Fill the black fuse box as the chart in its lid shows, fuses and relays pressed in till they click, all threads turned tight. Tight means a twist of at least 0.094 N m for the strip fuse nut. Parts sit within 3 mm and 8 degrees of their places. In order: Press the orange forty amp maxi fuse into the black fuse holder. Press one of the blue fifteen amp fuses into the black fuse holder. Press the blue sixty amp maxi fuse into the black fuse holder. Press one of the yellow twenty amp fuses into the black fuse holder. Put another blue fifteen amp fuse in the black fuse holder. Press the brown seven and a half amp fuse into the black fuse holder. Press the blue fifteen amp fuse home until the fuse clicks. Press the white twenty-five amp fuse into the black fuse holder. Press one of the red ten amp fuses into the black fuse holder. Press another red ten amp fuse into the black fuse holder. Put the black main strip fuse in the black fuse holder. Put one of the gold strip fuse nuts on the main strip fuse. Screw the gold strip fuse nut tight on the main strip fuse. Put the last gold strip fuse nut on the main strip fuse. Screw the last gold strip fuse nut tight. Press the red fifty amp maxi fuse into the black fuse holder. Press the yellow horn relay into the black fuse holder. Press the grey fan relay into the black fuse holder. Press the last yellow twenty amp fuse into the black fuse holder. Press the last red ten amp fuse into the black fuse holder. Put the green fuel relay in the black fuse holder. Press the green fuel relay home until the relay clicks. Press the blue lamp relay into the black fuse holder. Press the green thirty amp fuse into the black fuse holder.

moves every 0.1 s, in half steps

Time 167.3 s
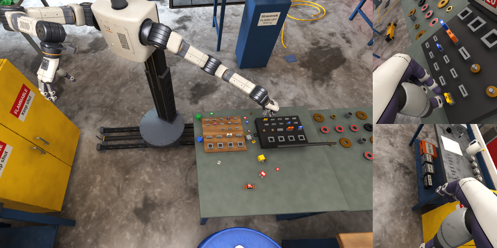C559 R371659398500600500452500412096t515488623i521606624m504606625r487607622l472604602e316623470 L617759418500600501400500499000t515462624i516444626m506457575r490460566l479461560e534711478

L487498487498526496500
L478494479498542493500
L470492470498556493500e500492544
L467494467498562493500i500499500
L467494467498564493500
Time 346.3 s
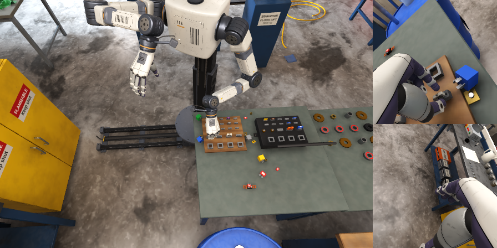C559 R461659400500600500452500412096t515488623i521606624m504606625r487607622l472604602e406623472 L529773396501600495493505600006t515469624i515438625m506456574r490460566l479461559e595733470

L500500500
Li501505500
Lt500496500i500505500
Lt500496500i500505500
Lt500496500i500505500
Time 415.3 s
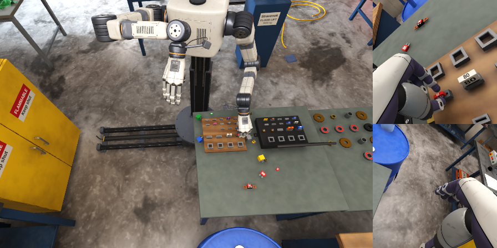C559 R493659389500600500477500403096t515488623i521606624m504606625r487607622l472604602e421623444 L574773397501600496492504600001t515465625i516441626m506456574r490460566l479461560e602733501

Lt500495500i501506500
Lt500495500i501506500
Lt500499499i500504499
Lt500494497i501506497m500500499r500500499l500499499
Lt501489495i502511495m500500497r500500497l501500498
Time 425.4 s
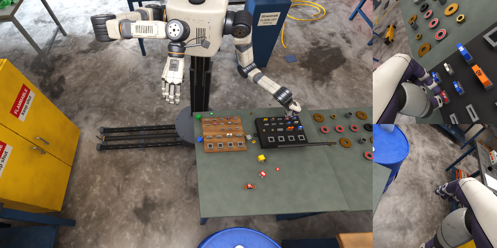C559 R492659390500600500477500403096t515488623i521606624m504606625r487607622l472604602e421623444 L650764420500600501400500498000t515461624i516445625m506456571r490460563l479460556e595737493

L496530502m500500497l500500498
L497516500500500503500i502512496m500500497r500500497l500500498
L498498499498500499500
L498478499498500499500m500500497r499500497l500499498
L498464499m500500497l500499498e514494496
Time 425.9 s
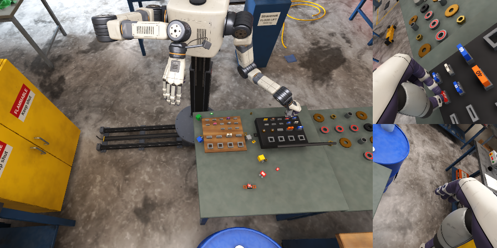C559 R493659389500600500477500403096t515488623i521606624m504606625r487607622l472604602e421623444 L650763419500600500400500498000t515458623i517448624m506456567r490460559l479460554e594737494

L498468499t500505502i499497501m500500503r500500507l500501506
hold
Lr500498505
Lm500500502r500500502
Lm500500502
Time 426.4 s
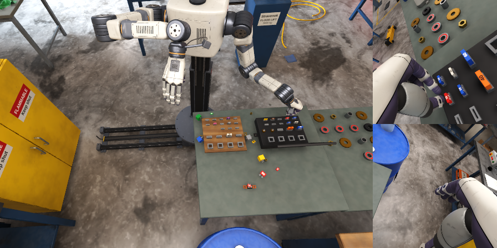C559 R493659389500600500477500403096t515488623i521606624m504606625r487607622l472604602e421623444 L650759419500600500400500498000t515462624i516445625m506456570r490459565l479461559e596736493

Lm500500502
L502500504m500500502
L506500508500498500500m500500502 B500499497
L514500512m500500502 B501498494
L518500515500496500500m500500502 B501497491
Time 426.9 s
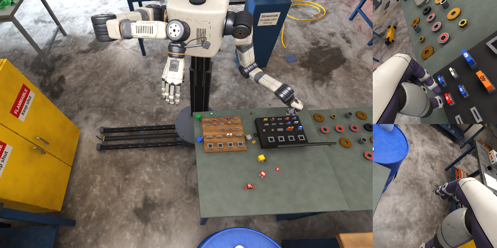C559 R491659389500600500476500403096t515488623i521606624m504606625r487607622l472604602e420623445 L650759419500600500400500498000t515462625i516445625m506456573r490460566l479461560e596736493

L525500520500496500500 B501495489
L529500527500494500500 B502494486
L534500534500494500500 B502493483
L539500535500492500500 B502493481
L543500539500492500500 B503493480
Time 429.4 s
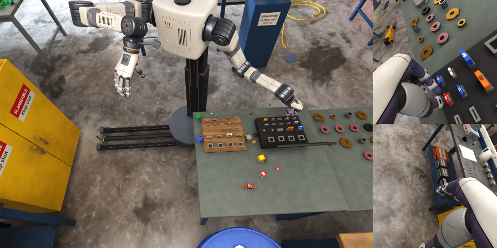C559 R446659400500600500452500412096t515488623i521606624m504606625r487607622l472604602e391623471 L650759419500600500400500498000t515462625i516445625m506456574r490460566l479461560e583730489

hold
L478498489500502500500t500503500i499496500
L453498479500504500500
L423498464500506500500
L398498454500510500500
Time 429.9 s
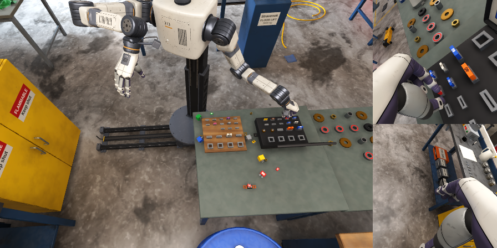C559 R446659400500600500452500412096t515488623i521606624m504606625r487607622l472604602e391623471 L643759416500600500400500500001t515465625i516442625m506456575r490460566l479461560e580732488

L386496447500510500500i500499500e467518480
L381494446500510500500
L383496447500510500500
L386496447502512501500
L387496442500512503500e468512458
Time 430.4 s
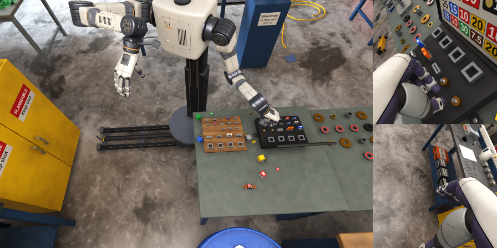C559 R446659400500600500452500412096t515488623i521606624m504606625r487607622l472604602e391623471 L610757400501600500401501511002t515465625i516441625m506456575r490460566l479461560e570737480

L390498435499510502500e468510448
L406502419500510500500e471506432
L424508403502512501500e474502416
L447512388502512501500e480494405
L465516380500512500500e484486401
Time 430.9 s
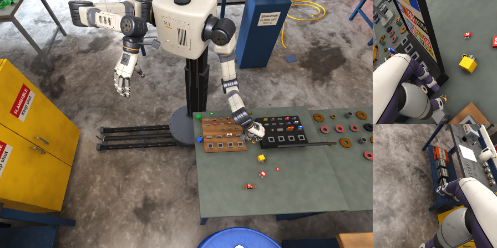C559 R446659400500600500452500412096t515488623i521606624m504606625r487607622l472604602e391623471 L587758377500600501402500521002t515465625i516441625m506456575r490460566l479461560e563738461

L476516376497510500500e487478400
L479518376499510502500
L477518377500510500500
L476516376498512499500
L479516376497512500500
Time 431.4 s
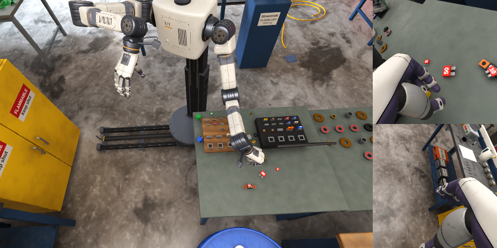C559 R446659400500600500452500412096t515488623i521606624m504606625r487607622l472604602e391623471 L581763343501600501405500530002t515465625i516441625m506456575r490460566l479461560e558729433

L481518385499510502500
L485524415499506502500
L490526450497504500500
L494518479
L499506494
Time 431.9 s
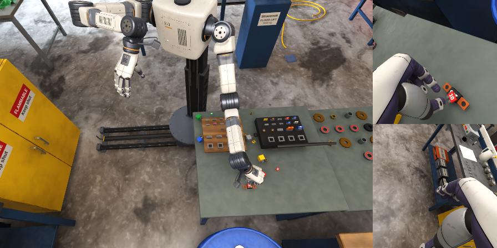C559 R446659399500600500452500412096t515488623i521606624m504606625r487607622l472604602e391623471 L578768324500600500407500535002t515465625i516441625m506456575r490460566l479461560e554717416

hold
hold
L497522495500502500500
L493540489
L495542491
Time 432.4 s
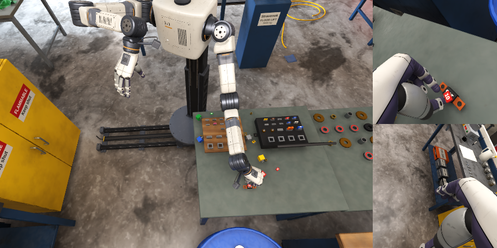C559 R446659400500600500452500412096t515488623i521606624m504606625r487607622l472604602e391623471 L578773322500600500407500536002t515465625i516441625m506456575r490460566l479461560e553716415

L499532494499500502500
L501518498
hold
hold
L499506502t500494500i500504501
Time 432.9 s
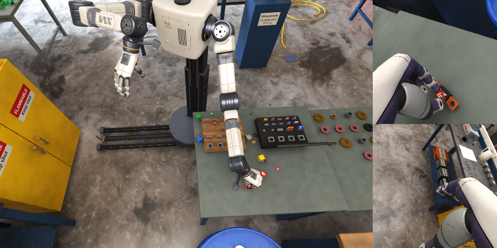C559 R446659400500600500452500412096t515488623i521606624m504606625r487607622l472604602e391623471 L578776322500600499407500536002t515465625i516441625m506456575r490460566l479461560e553715414

Li500504500
Lt500494500i500506500
Li501506499
Lt501493498i501509498m500500499r500500499l500500499
Lt501488495i502513495m500500497r500500497l500500497
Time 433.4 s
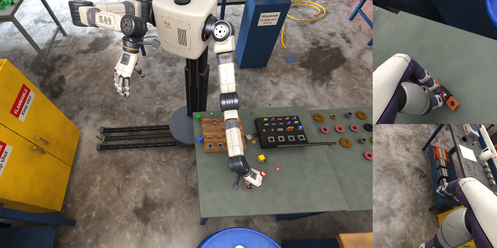C559 R446659400500600500452500412096t515488623i521606624m504606625r487607622l472604602e391623471 L578776322500600499407500536000t515461625i516446626m506456574r490460566l479461559e553715414

L500506500t502485494i503515494l501500497
L500498500m500500497r500500497
L500486500m500500497r500500497l501499498
L500472500m500500497l501500498
L500464500m500500497r500500497l500500498
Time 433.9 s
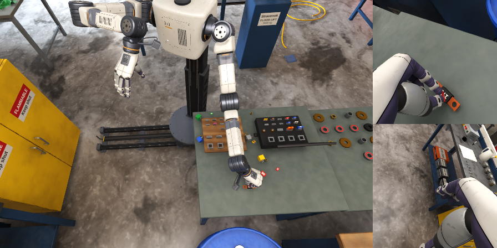C559 R446659399500600500452500412096t515488623i521606624m504606625r487607622l472604602e391623471 L578773322500600500407500536000t514461624i518446626m506456569r491460562l479460555e553716415

L499474502m500500497r500500497l500500498
hold
L500500500m500500497r499499497l500499498
hold
Lm500500497l500499498
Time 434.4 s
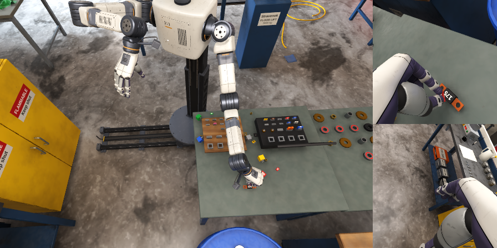C559 R446659400500600500452500412096t515488623i521606624m504606625r487607622l472604602e391623471 L577770322500600500407500536000t514461624i518446626m506456565r490460558l479460552e553716415

hold
L500498503500506500500m500499498r500498499l500499499
L496500507500516500500
L493502512500528500500
L488502514500540500500
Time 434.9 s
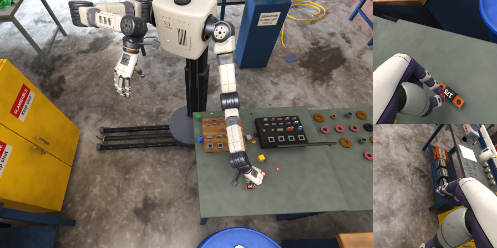C559 R446659400500600500452500412096t515488623i521606624m504606625r487607622l472604602e391623471 L577770323500600500411500546000t514461624i518446626m506455562r490458556l478458551e555719419

L486502517500550500500
L486504520500554500500
L485502521500554500500e547522550
L485502521500556500500
L486502520499554502500
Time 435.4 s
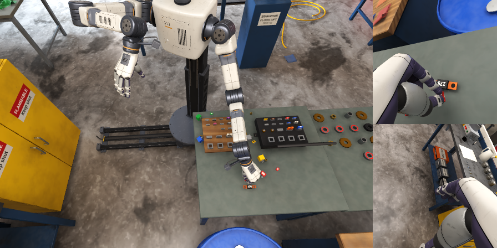C559 R446659400500600500452500412096t515488623i521606624m504606625r487607622l472604602e391623471 L573771328500600500444500583000t514461624i518446626m506455562r490458556l478458551e565726432

L486504520499554502500
L486502520500556500500
L485502521500556500500
L485502521499556502500
L486504520500556503500
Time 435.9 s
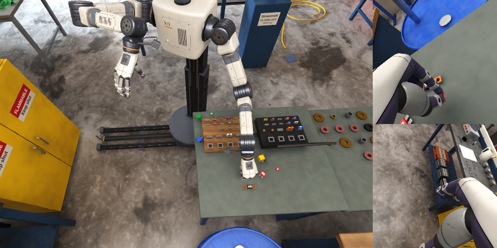C559 R446659400500600500452500412096t515488623i521606624m504606625r487607622l472604602e391623471 L568771334500600499492501600000t514461624i518446626m506455562r490458556l478458551e578726440

L486502520502554501500
L486502520500554500500
L485504521500556500500
L486502520500556500500
L486502520502556501500
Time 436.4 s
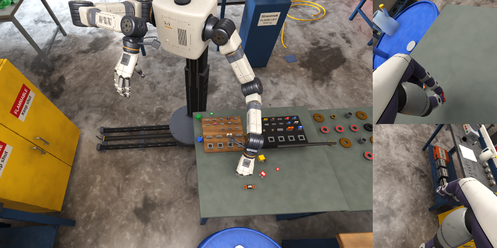C559 R446659400500600500452500412096t515488623i521606624m504606625r487607622l472604602e391623471 L564772339501600500542500591000t514461624i518446626m506455562r490458556l478458551e589720441

L485502518500554503500
L485502518499554502500
L483502520500556500500
L485502521500556500500
L485502521502556501500
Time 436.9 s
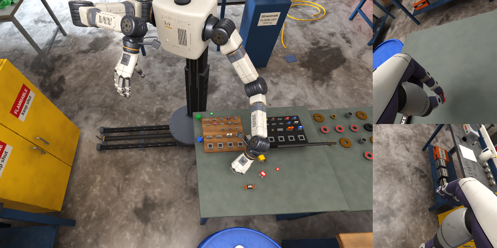C559 R446659400500600500452500412096t515488623i521606624m504606625r487607622l472604602e391623471 L560773344500600499581501559000t514461624i518446626m506455562r490458556l478458551e592715436

L486502520500556500500
L485502518500556500500
L485504518500554500500
L485502521500554500500
L485502521501556498500
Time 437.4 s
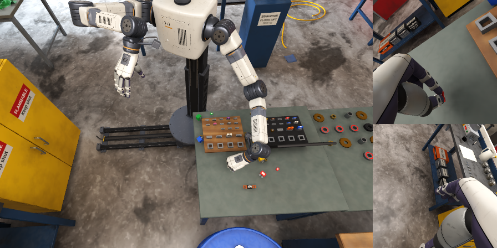C559 R446659400500600500452500412096t515488623i521606624m504606625r487607622l472604602e391623471 L556773350499600499599501512000t514461624i518446626m506455562r490458556l478458551e588712428

L486502520501556498500
L485502518500554500500
L483504520502554501500
L485504521503554500500
L485502521500556500500
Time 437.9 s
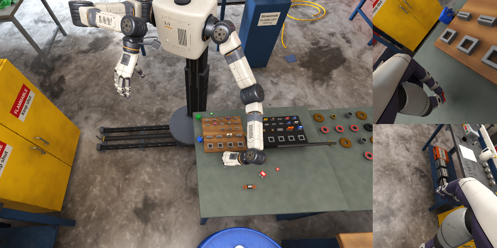C559 R446659400500600500452500412096t515488623i521606624m504606625r487607622l472604602e391623471 L552774355499600500592501461000t514461624i518446626m506455562r490458556l478458551e582709420

L486502520500556500500
L485502518500554500500
L485504518501552498500
L486506520501548498500
L491512514500536500500
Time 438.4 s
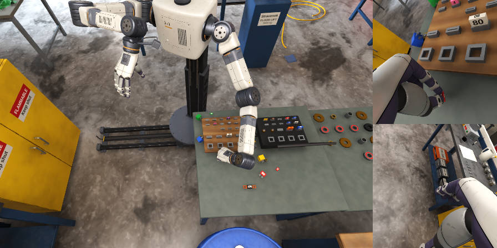C559 R446659400500600500452500412096t515488623i521606624m504606625r487607622l472604602e391623471 L548775360500600500563500422000t514461624i518446626m506455562r490458556l478458551e575708414

L494520508500520500500
L497520503
L500512500500502500500
hold
L500500500
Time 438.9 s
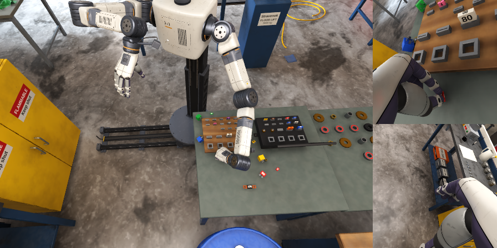C559 R446659400500600500452500412096t515488623i521606624m504606625r487607622l472604602e391623471 L547778361500600500555500417000t514461624i518446626m506455562r490458556l478458551e572708413

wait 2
L501502498
Lt503487495i501513494m500500501
Lt502495497i500505497m500501505r500502502l501502502
Lt501503499i499496499m500502508r500502507l500501505
Lt501506500i498493500m500501506r500501509l500502505
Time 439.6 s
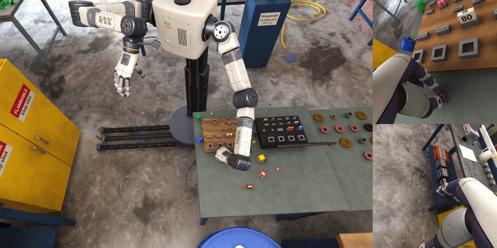C559 R446659400500600500452500412096t515488623i521606624m504606625r487607622l472604602e391623471 L547779361500600500555500417000t514462624i517445625m506456567r490460559l479460553e572708413

Lt501506501i498493501
Lm500500502l500500502
L502490501500498500500i499499500m500500502r500500501l501500502
L502474501500496500500m500500502
L503468503497484503500m500500502l500500502
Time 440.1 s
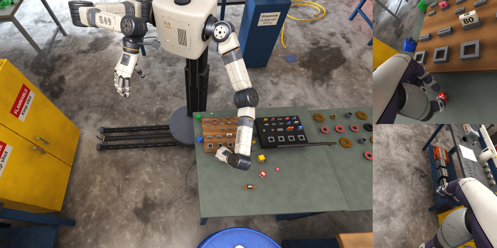C559 R446659400500600500452500412096t515488623i521606624m504606625r487607622l472604602e391623471 L547776361500600500557500418005t515468625i515439625m506457572r490460566l479461558e574708414

L505480504496462507500t500499500m500500502l500500502
L507492504497446513500t500495499i500503499l500500501
L507496504497440516500t500491498i501508498m500500499r500500498l501500499
L507496504497438516500t500499500i500501500m500500501r500500501l501500500
L507498504498436514500r500500501l500500501
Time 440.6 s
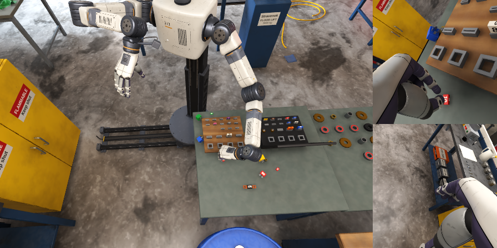C559 R446659400500600500452500412096t515488623i521606624m504606625r487607622l472604602e391623471 L548773362491599495587506451000t515462624i516444624m507457573r490460565l479461559e586712426

L507498504500438516500
L506498505500440518500
L507498504502438520500
L507498504505438519500
L507498504506440521500
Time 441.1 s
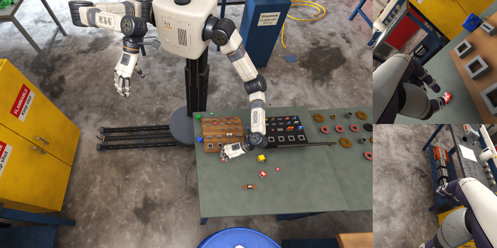C559 R446659400500600500452500412096t515488623i521606624m504606625r487607622l472604602e391623471 L550772362480597488597521507001t515465624i516441625m507457574r490460566l478461560e593719445

L506498505506442521500
L506498505509440520500
L506500505511440522500
L506500505511442522500
L505498504512442523500
